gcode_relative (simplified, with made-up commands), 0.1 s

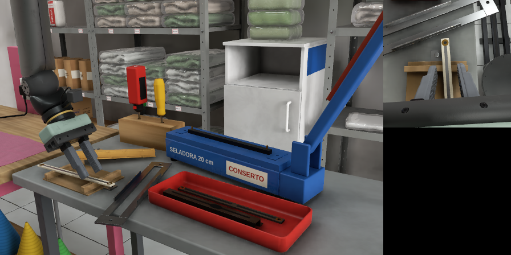R 405 -129 843, -11 -56 -82, -98 19 0, 30. Base. Camera -240 -616 1169, 89 34 -29, 35 -94 -3

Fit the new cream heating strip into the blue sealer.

G91 G1 X0.0 Y0.0 Z-3.4
